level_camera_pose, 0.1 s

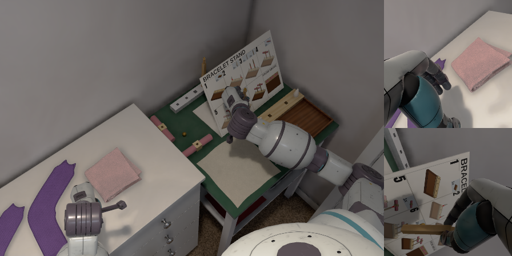R 205 1146 905, 55 58 60, -63 -18 75, 0, tips 21 45 153, 24 74 154, 9 56 79. L -308 1099 419, 1 100 0, 51 0 -86, 60, tips 21 -18 153, 30 -98 154, 6 -98 154. Base. Camera 1364, 0 83 55, 100 0 0
R551787476555558560437482575000t500500500i500500500m500500500 L423775355501600500551500414060t500500500i500500500m500500500 B500500500

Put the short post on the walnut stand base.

R565791480t501510497i501490497 L423775355500600500552499414060
